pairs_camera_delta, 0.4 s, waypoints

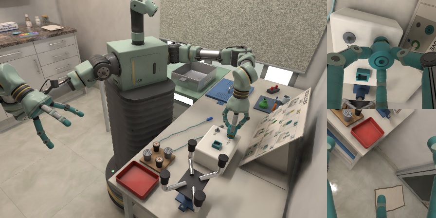R -323 60 684, 73 66 19, -24 51 -83, 142, tips 0 -82 147, 71 41 147, -71 41 147. L 304 78 902, -2 87 50, 99 -6 14, 34, tips 0 24 145, 21 -13 145, -24 -14 146. Base. Camera 705, 4 -82 -57

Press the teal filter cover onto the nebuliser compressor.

R: position x=+0 y=+0 z=+0 rotation rx=+0.0 ry=+0.0 rz=+0.0 | L: position x=+1 y=+9 z=+8 rotation rx=-1.5 ry=-0.3 rz=+0.2 grip=-15 thumb thumb_x=+0 thumb_y=-28 thumb_z=-15 index index_x=-35 index_y=+18 index_z=-24 middle middle_x=+36 middle_y=+21 middle_z=-26 | base forward=+0 left=+0 turn_left=+0.0
